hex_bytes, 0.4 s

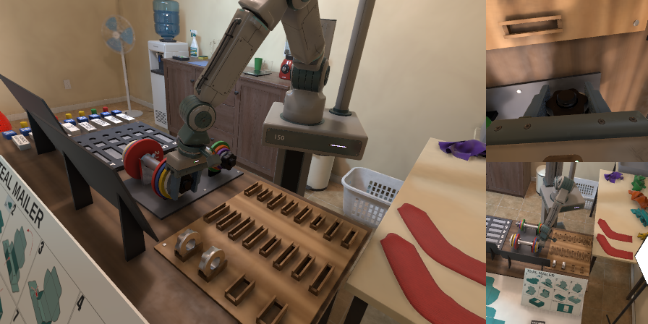R -130 420 610, -17 99 1, -64 -10 -76, 55. Base. Camera 471, 3 47 88, 100 -7 0

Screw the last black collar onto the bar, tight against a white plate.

80382F7F566780083699A800800800
